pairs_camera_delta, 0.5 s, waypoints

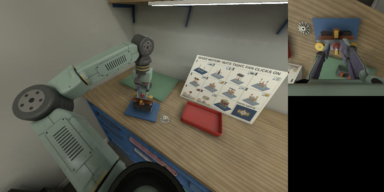R -7 -14 536, 0 74 67, -96 -19 21, 33. Base. Head 3 42. Camera 1350, 0 -74 -67

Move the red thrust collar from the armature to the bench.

position x=+0 y=+0 z=+0 rotation rx=+0.2 ry=-0.2 rz=-0.2 grip=-23 | base forward=+0 left=+0 turn_left=+0.0
